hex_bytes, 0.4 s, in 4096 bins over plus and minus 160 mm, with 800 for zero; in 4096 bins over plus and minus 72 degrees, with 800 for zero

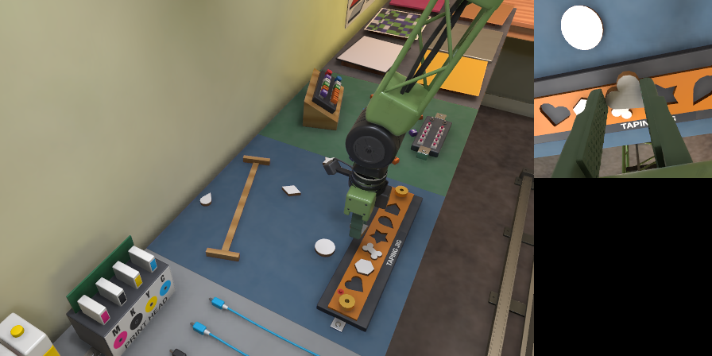R 185 691 610, 0 100 0, 44 0 90, 32. Base. Camera 753, 0 67 74, 100 1 0

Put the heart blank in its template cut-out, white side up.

7545D17FE7F48039C5FFF800800800
